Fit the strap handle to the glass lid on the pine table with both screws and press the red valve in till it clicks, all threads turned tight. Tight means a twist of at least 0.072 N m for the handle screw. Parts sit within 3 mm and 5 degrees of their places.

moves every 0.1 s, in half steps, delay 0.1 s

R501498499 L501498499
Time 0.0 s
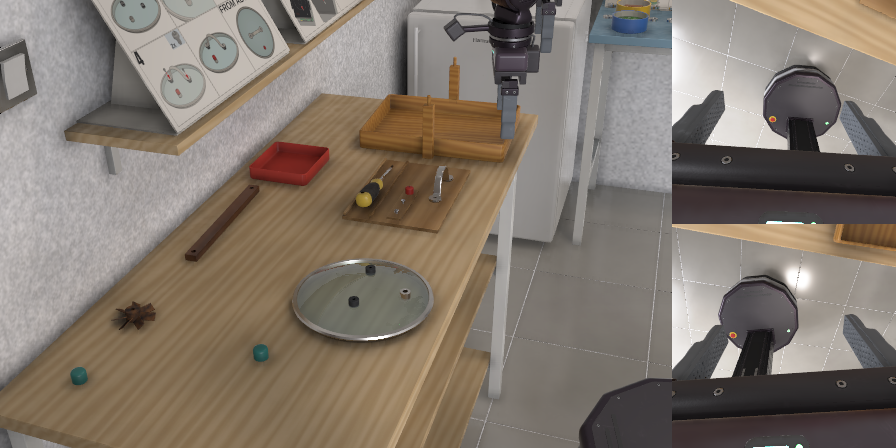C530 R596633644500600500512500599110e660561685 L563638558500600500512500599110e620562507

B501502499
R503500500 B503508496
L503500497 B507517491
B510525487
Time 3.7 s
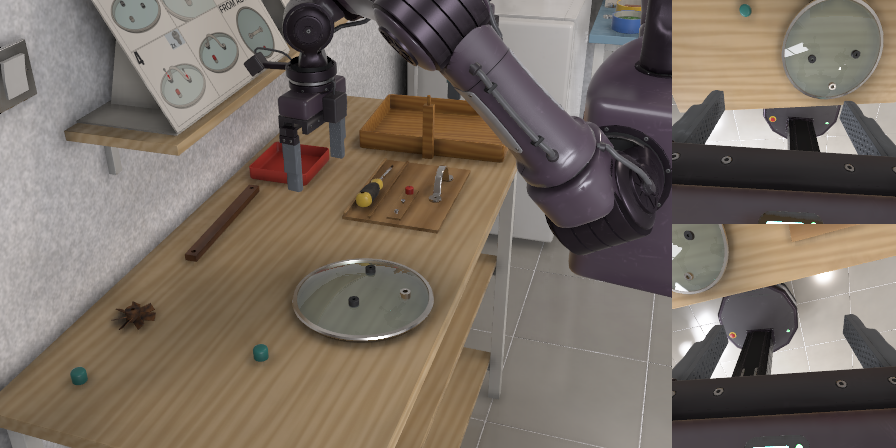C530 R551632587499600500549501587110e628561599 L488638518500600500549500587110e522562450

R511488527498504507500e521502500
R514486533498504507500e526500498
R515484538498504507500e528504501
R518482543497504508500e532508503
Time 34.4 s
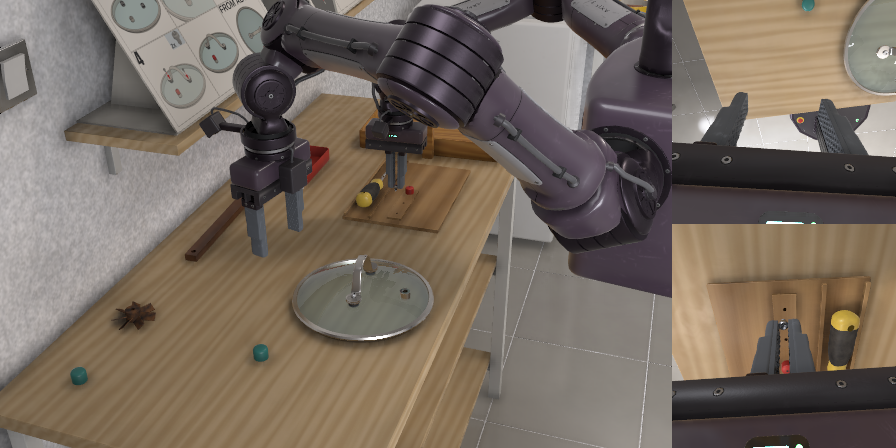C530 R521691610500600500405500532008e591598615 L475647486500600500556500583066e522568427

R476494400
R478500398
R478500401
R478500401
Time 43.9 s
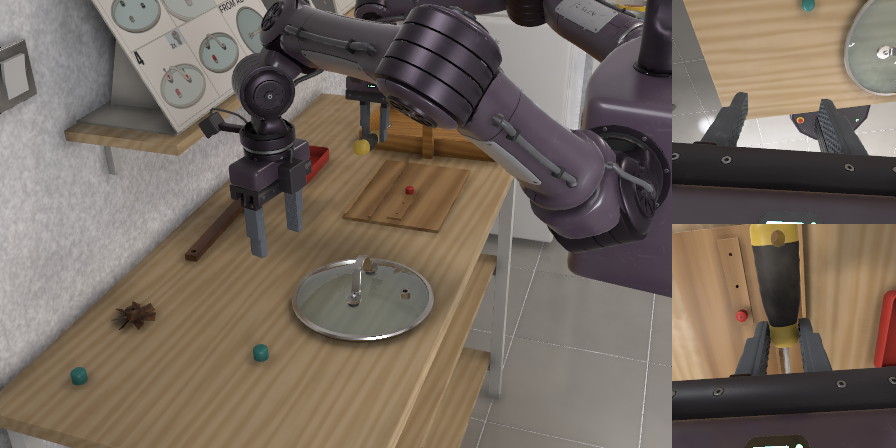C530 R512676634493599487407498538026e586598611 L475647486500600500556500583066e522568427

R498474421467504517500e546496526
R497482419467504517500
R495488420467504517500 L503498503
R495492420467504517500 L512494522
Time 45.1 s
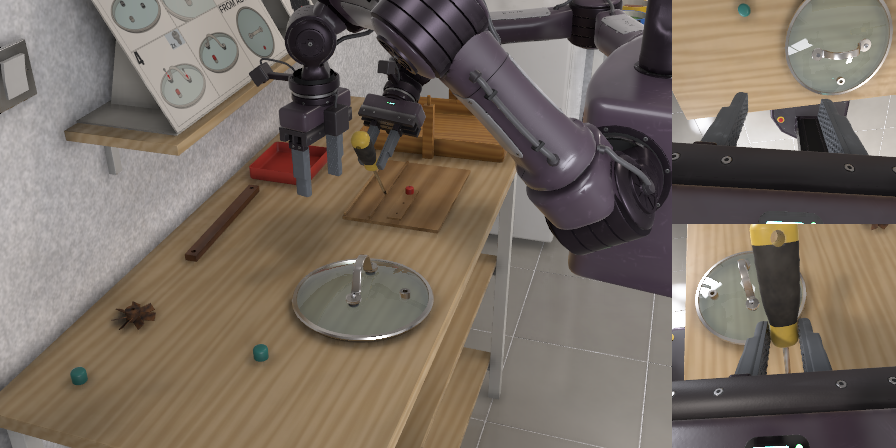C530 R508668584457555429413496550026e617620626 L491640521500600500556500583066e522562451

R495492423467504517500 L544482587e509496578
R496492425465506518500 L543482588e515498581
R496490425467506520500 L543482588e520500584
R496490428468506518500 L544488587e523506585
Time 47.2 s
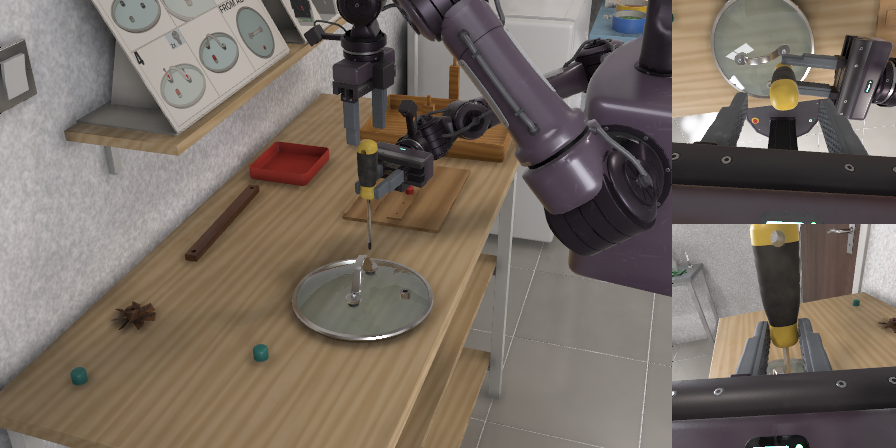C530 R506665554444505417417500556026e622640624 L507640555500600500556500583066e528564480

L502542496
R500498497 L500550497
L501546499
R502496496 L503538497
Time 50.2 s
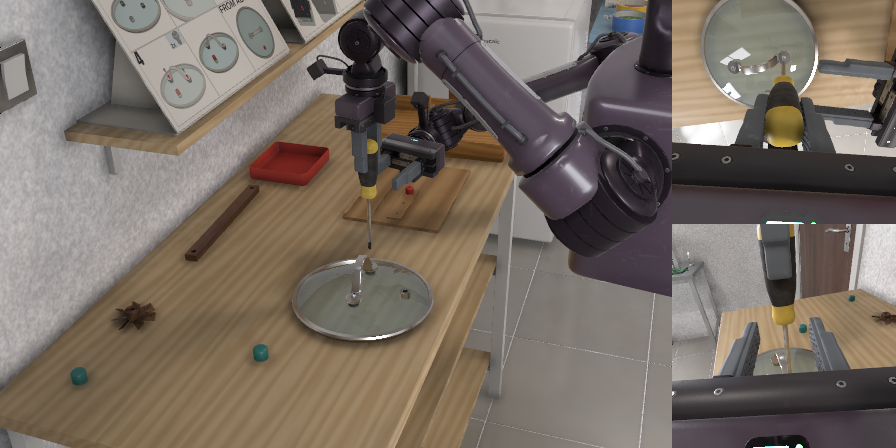C530 R515665567444506418417500556046e633635625 L507654555500600500556500583028e521570480

R523498528
R508498509
hold
hold
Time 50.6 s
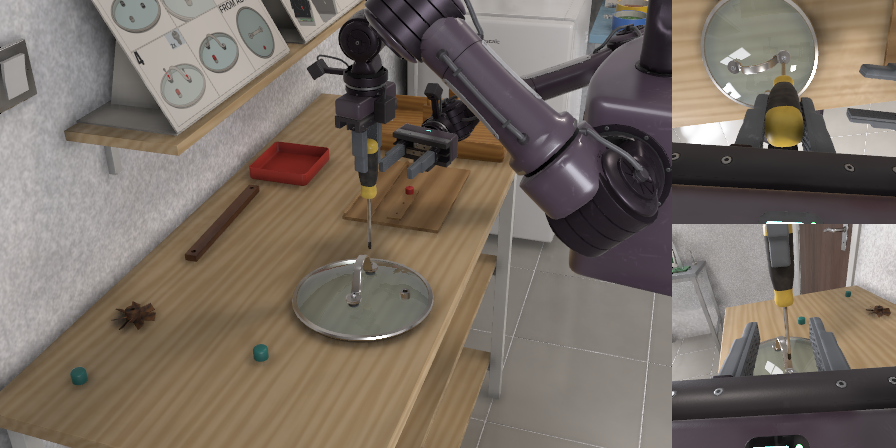C530 R519665573444506417417500556046e636634625 L507654555499600500556500583028e521570480

hold
L501514499500496500500
L501528499500494500500
L501530499
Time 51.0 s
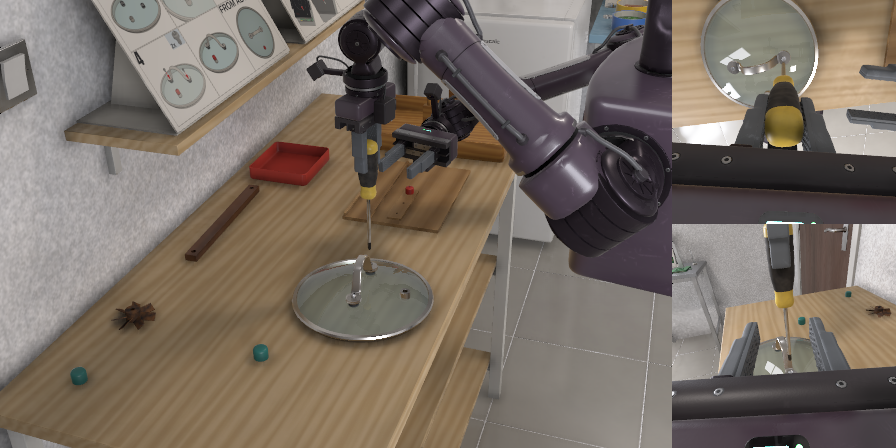C530 R519664572444506417417500556046e636634625 L507655555499600500555500583028e520571480

L500522497500498500500
L500516497
L502512496500506500500e491516508
L502506496500544500500e500504506
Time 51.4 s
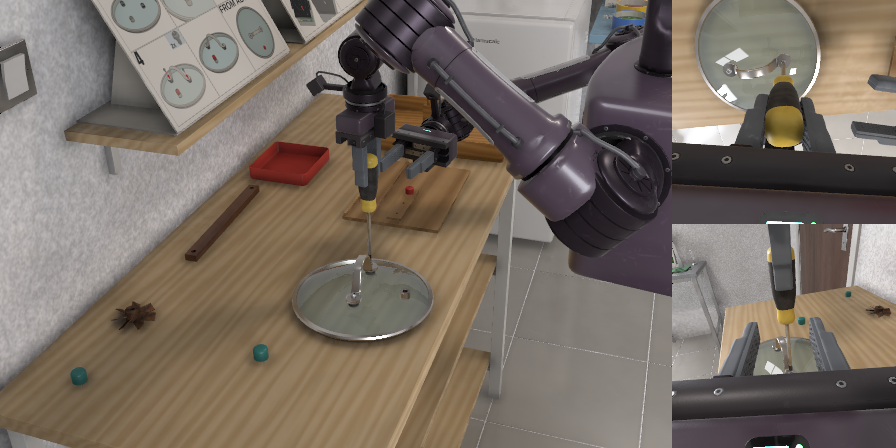C530 R519665572444506417417500556046e636634625 L507661555500600500554500584028e518574481

L502502496500586500500
L503502497500604500500
L503502497500606500500e527478508
L503500497500606500500
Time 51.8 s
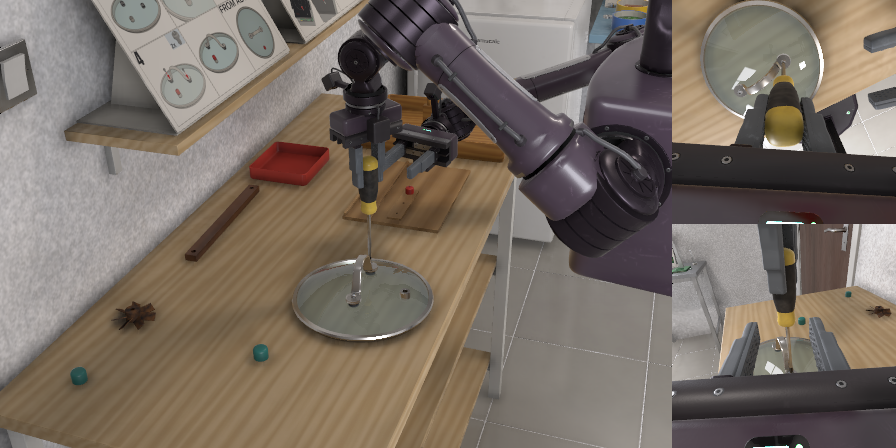C530 R519664572444506417417500556046e636634624 L507661555500600500589500545028e519572481

L502500496500606500500
L502500496500606500500e527480508
L503500494501606501500
L503500494501606501500
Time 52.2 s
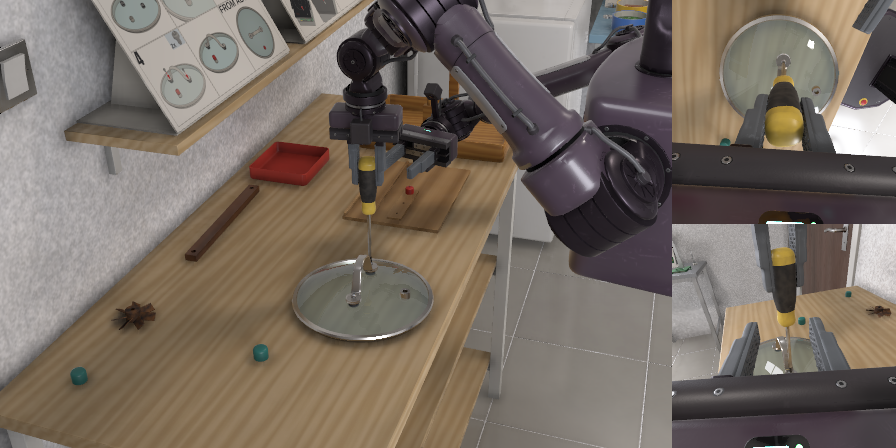C530 R519665572444506417417500556046e636634625 L507661555500600500590500457028e527566482

L502500496500606500500e507498507
L500500497500606500500e500504506
L499500496500604500500e500502506
L500500494500606500500e498504504
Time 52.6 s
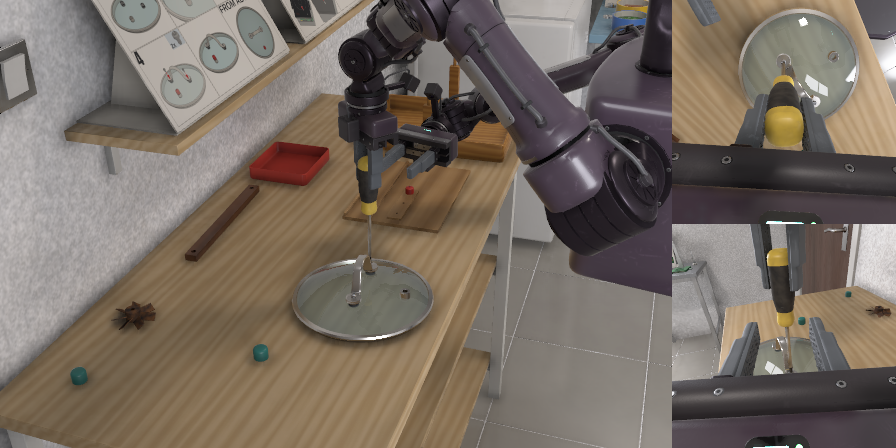C530 R519665573444506417417500556046e636634625 L507661555500600500540500408028e528565482

L500500494500606500500e496506504
L499500496500606500500e497504506
L499500496500606500500e502502509
L500500497500604500500e501504507
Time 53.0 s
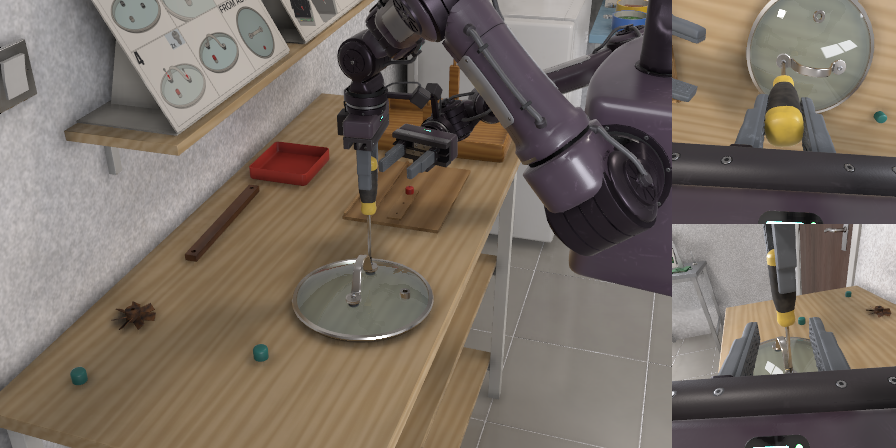C530 R519664572444506417417500556046e636634625 L507661555500600500461500408028e528565482

L500500497500606500500e501504507
L500500497500606500500e501504507
L500500497500606500500e500504506
L500500497500606500500e497506506
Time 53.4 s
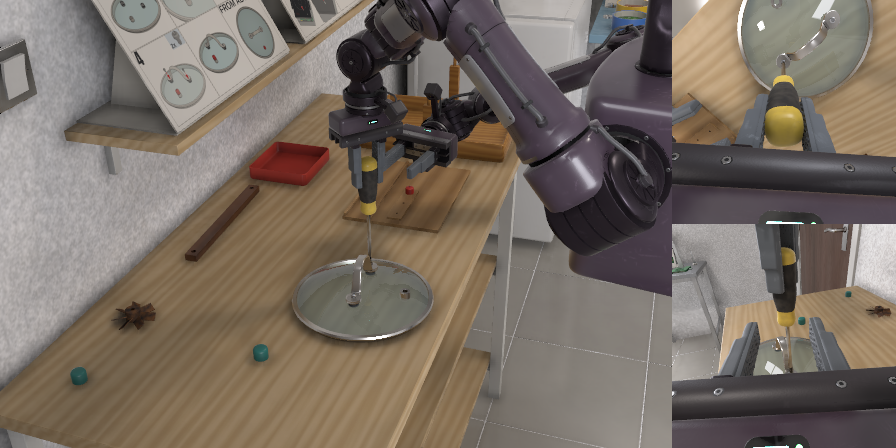C530 R519665572444506417417500556046e636634625 L507661555500600500403500474028e528565482

L500500497500604500500e498504507
L500500497500604500500e501502507
L500500497500606500500e501502507
L500500497500606500500e501504507
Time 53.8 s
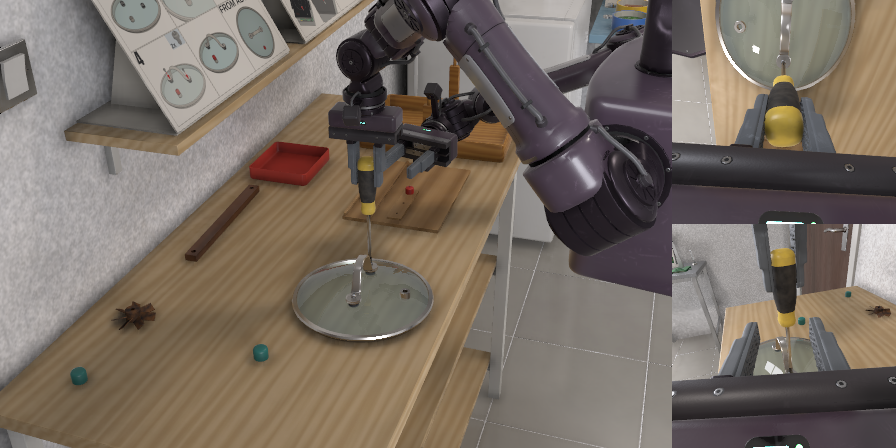C530 R519664572444506417417500556046e636634625 L507661555500600500410500543028e528565482

L500500497500606500500e500504508
L500500497500606500500
L501500499500598500500e515494511
L503500497500560500500
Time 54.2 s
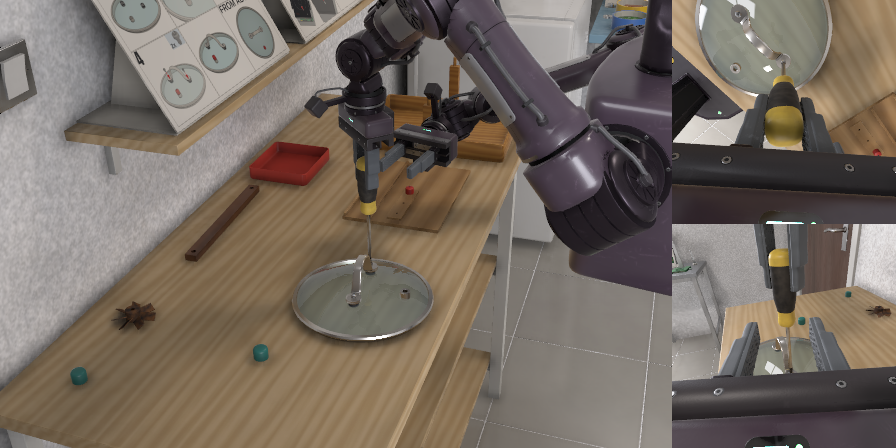C530 R519664572444506417417500556046e636634625 L507662555500600500479500598028e530563483

L502500496500520500500
L502500496500504500500
hold
L500500497500496500500
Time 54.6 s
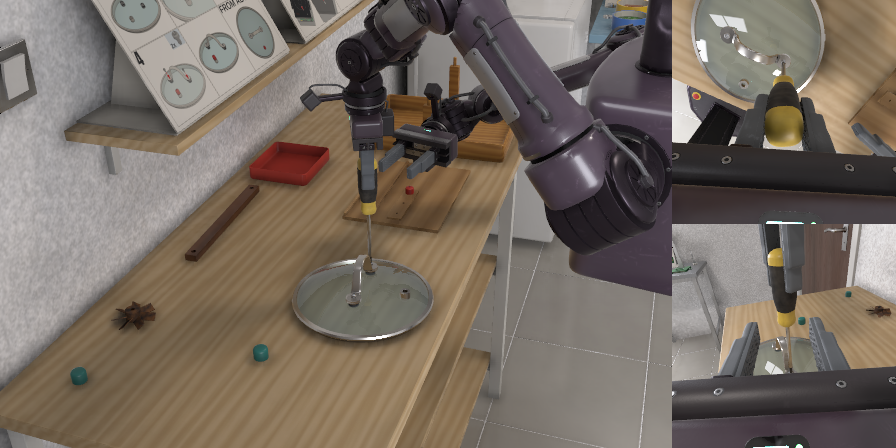C530 R519665572444506417417500556046e636634625 L507662555500600500496500600028e530563483

L500494497500482500500
L500490497500464500500
L500490497500432500500
L502494496500404500500
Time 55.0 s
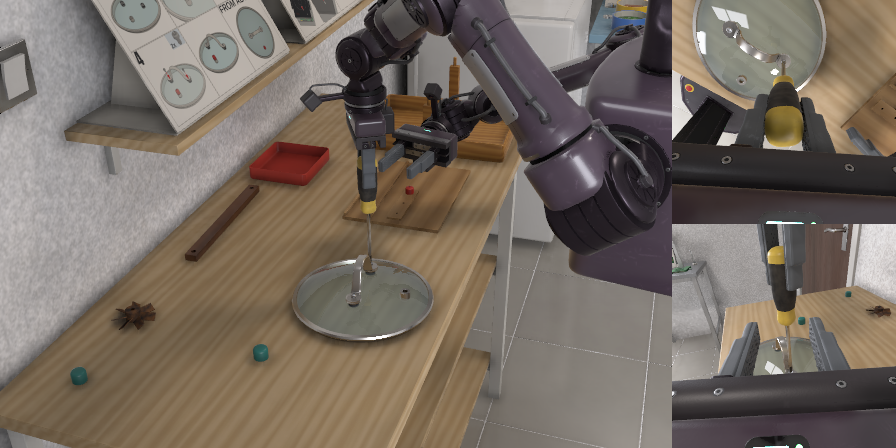C530 R519665572444506417417500556046e636634625 L507660555500600500476500597028e528564482

L502496496500394500500
L502498496500392500500
L500498497500390500500
L502498496500392500500
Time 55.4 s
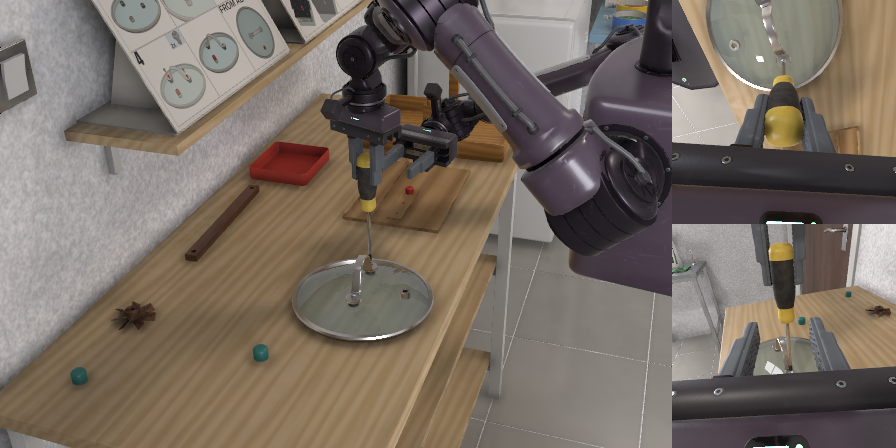C530 R519665572444506417417500556046e636634624 L507660555500600500418500558028e524568481

L502498496500392500500
L502498496500390500500
L502498496499390499500
L502500496499392499500e494514508
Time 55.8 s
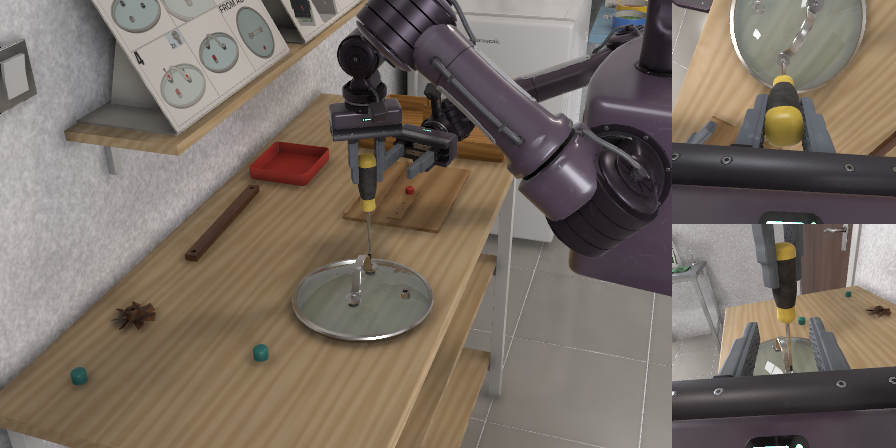C530 R519665572444506417417500556046e636634625 L507660555500600500403500478028e518573480

L503500497499392501500e500506508
L504498496499392501500e501502507
L503498497500390500500e504498504
L503498497500390500500e501502504
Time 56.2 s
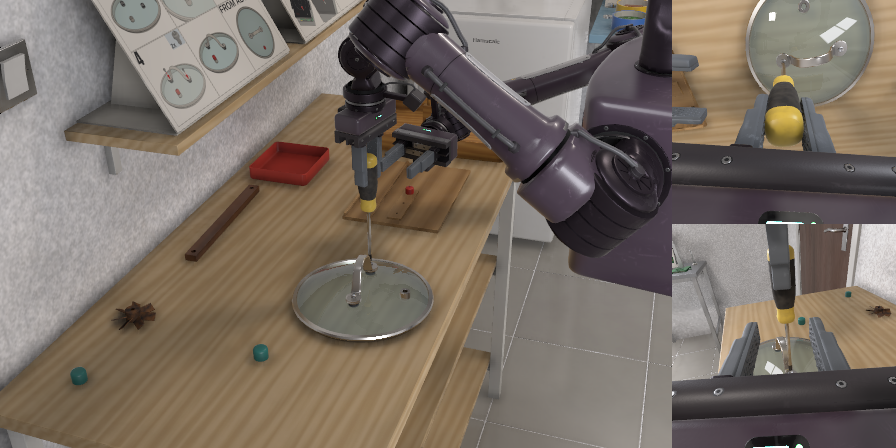C530 R519664573444506417417500556046e636634625 L507660555500600500460500408028e517575480

L503498497500392500500e501502507
L501498499500392500500e500504506
L501498499500390500500e501504507
L501498499500390500500e504500507
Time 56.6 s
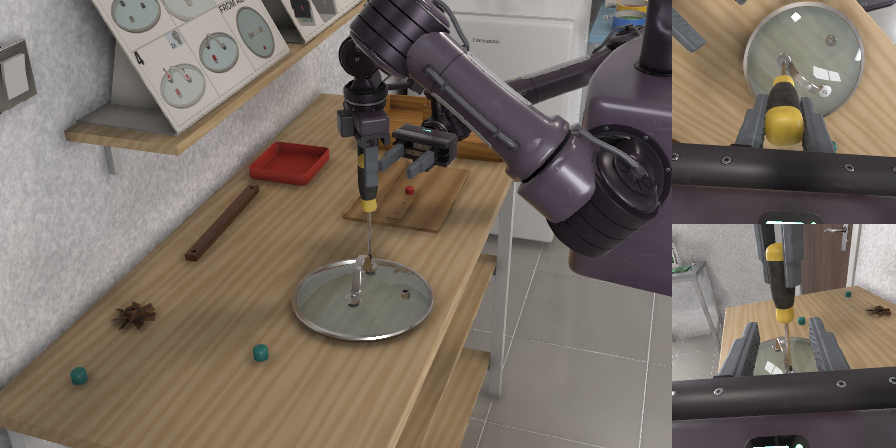C530 R519665572444506417417500556046e636634625 L507660555500600500532500405028e516575480

L500498497500392500500e501502507
L502498496500392500500e501502507
L500500497500390500500e501504507
L501502499500398500500e498508510
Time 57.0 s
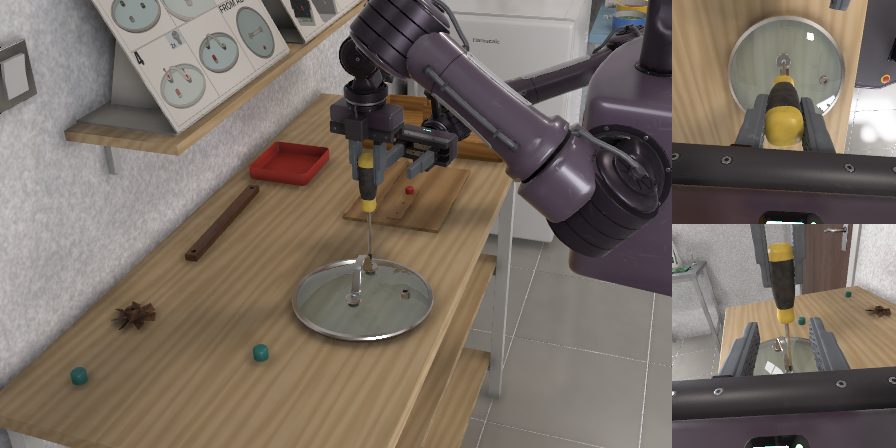C530 R519665572444506417417500556046e636634625 L507660555500600500595500470028e517575481

L501506499500432500500
L500510497500478500500
L502508496500536500500
L502502496500586500500
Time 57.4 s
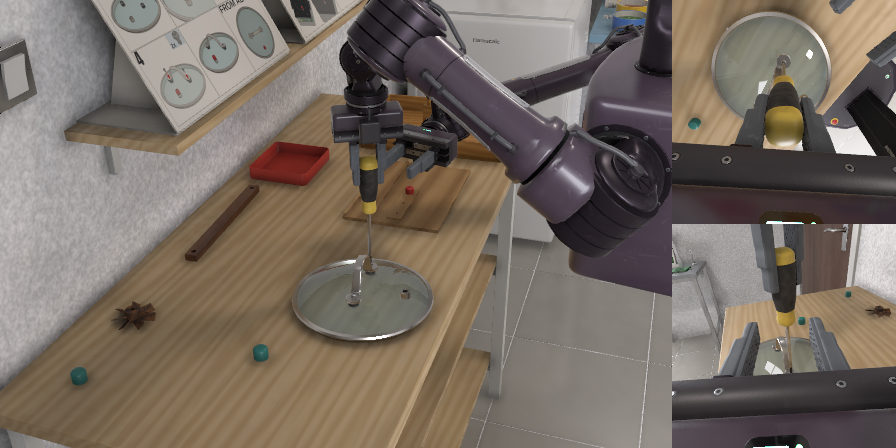C530 R519664572444506417417500556046e636634625 L507661555500600500600500505028e516576481

L502502496500608500500
L502502496500610500500
L502502496500610500500
L500502494500612500500e525476504
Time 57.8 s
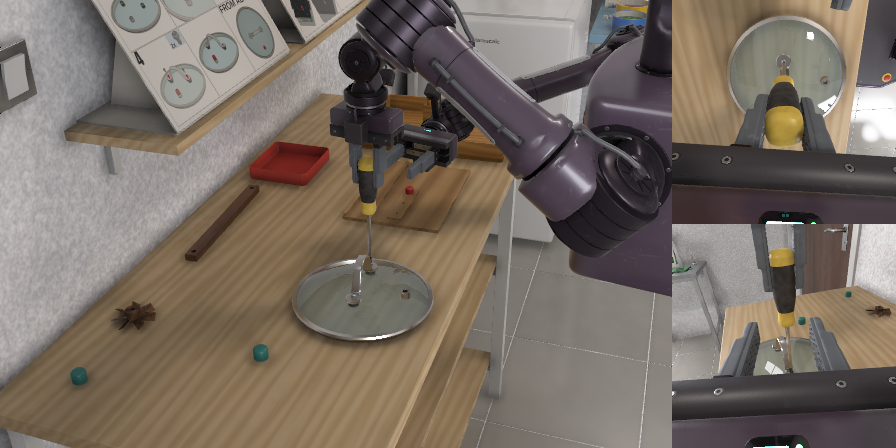C530 R519665572444506417417500556046e636634625 L507661555500600500574500433028e520572481

L502502493500612500500
L502502496501610501500
L502502496500610500500
L499502496500610500500
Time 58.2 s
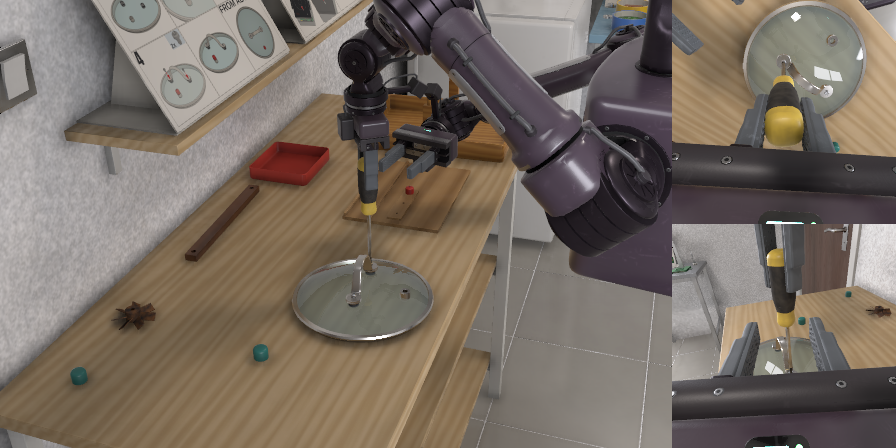C530 R519665572444506417417500556046e636634625 L507662555500600500499500400028e525567482

L500502494500610500500
L502502496500610500500e510496508
L500502497500610500500e500504506
L499502496500610500500e497506506
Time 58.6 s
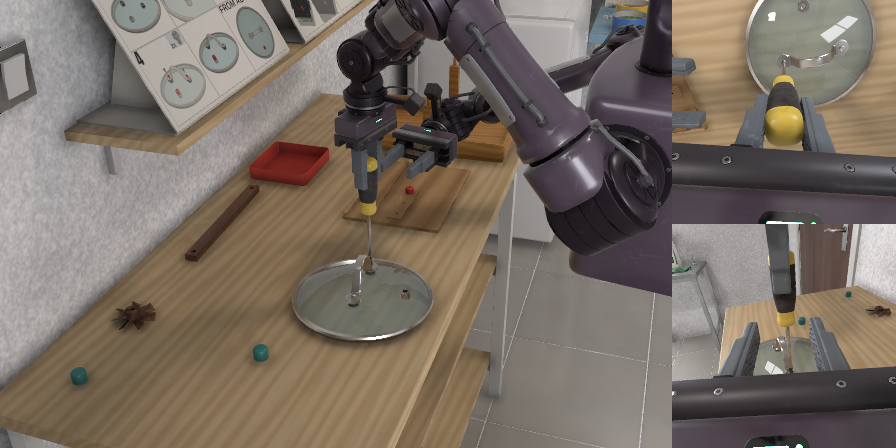C530 R519665572444506417417500556046e636634625 L507662555500600500425500434028e528565482

L499502496501610499500e498504504
L500502497500610500500e497504506
L500502497500610500500e498504507
L500502497500608500500e500504506
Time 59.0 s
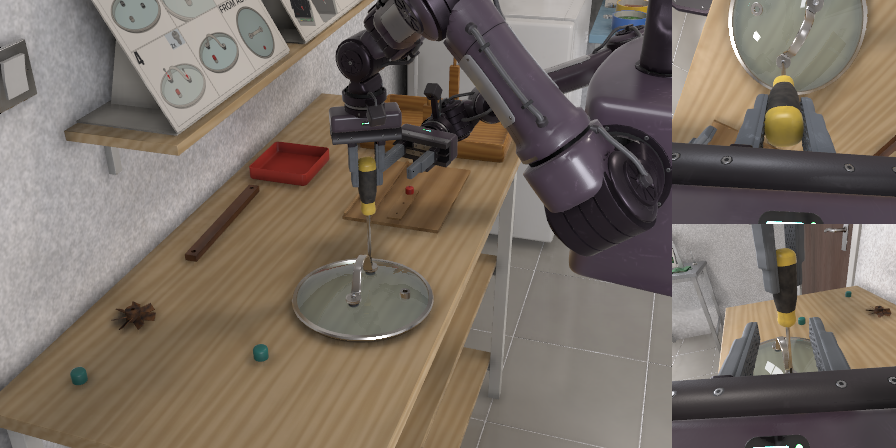C530 R519664572444506417417500556046e636634625 L507662555500600500401500512028e528565482

L500502497500608500500e500504506
L500502497500610500500e500504506
L500502497501610499500e498504504
L500502497500602500500
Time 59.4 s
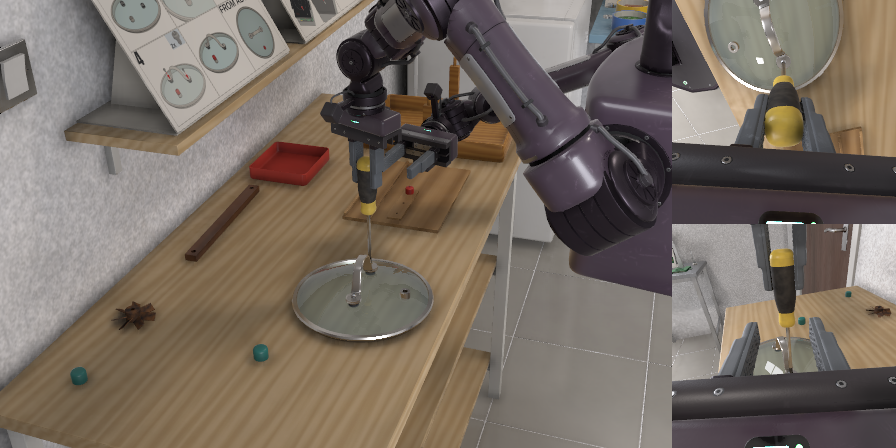C530 R519665572444506417417500556046e636634625 L507662555500600500442500581028e528565482

L502502496500564500500
L502502496500522500500
hold
L500502497500500500500
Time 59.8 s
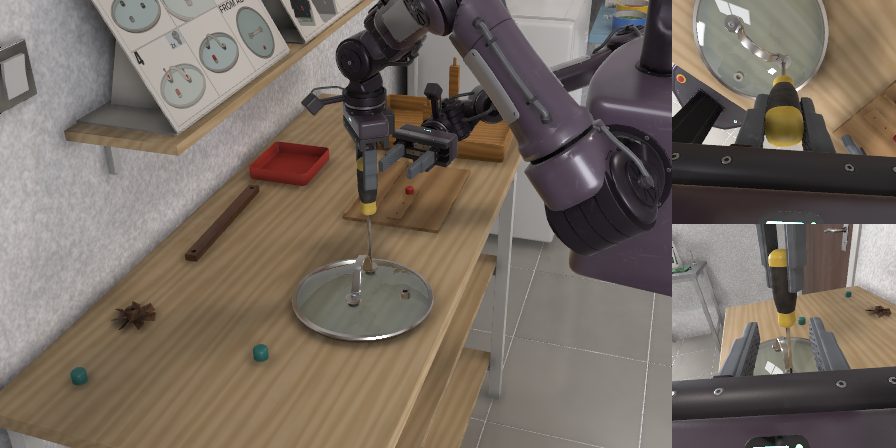C530 R519664572444506417417500556046e636634625 L507662555500600500477500597028e530563483

L502500496500498500500
L502496496500484500500
L502490496500462500500
L500488497500432500500
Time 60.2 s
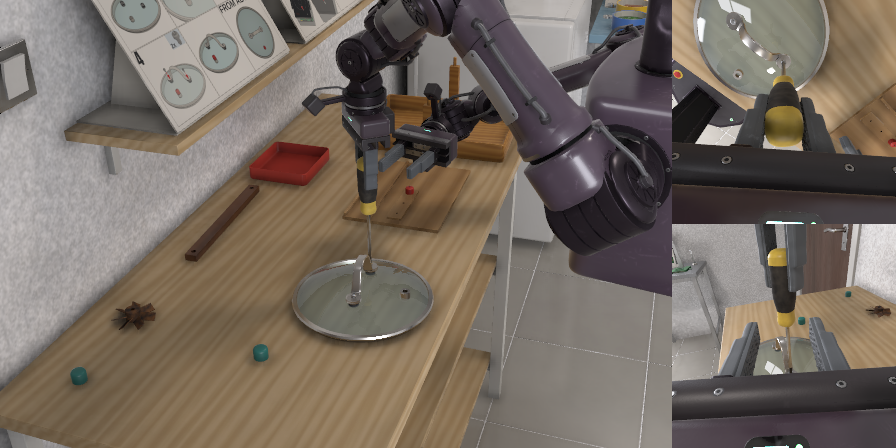C530 R519665573444506417417500556046e636634625 L507661555500600500464500593028e529564482

L500492497500404500500
L502496496500394500500
L502498496500392500500
L502498496500390500500
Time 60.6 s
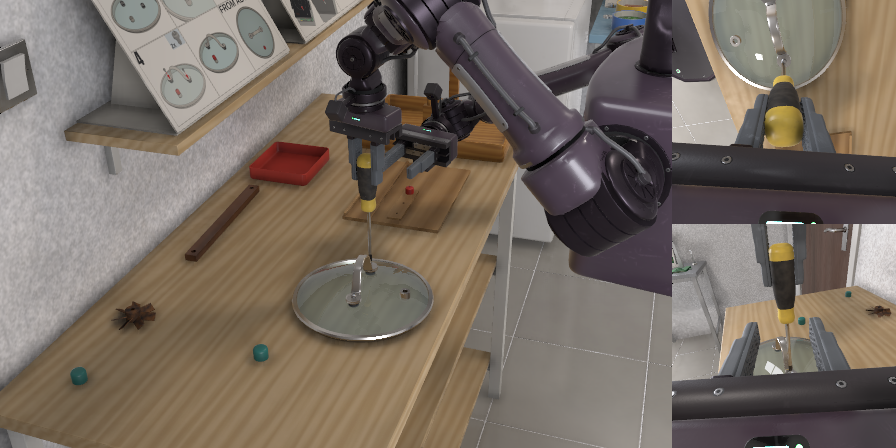C530 R519665572444506417417500556046e636634625 L507660555500600500414500551028e525567481

L502500496500390500500
L502500496500392500500
L502498496500392500500
L502498496500392500500
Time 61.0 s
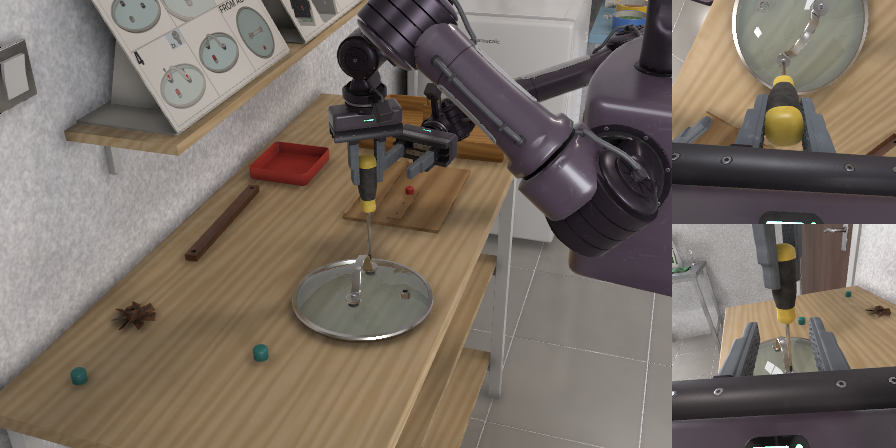C530 R519665572444506417417500556046e636634625 L507660555500600501408500460028e517574480

L503500497499392499500e495512510
L503498497499390499500e505500509
L503496497499390501500e501502507
L503498497499392501500e501502507
